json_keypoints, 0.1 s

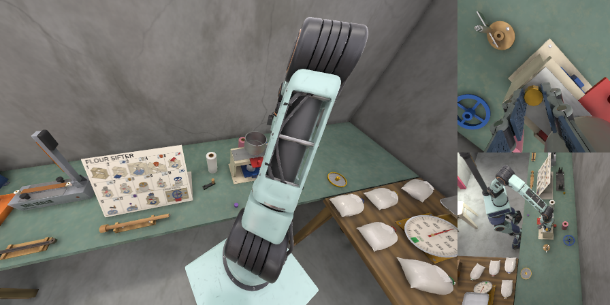R 356 -393 180, 1 1 -100, -67 74 0, 25. Base. Camera -12 94 727, 59 -36 -73, -52 -85 0
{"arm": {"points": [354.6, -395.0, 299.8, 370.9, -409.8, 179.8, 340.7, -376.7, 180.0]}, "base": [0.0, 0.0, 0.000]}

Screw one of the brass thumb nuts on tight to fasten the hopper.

{"arm": {"points": [354.6, -395.5, 299.1, 360.4, -413.5, 178.9, 350.1, -374.9, 179.3]}}
